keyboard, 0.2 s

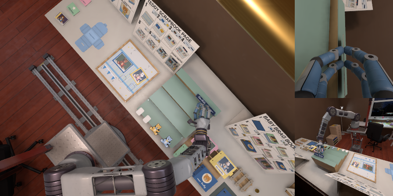R 311 1002 19, 16 41 90, 37 -87 33, 0, tips 18 -6 146, 18 7 146, -18 7 146, -18 -7 146. Base. Camera 1192, -1 100 6, 100 1 0

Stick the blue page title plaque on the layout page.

> a23 r11 w20 j1 index 0 1 0
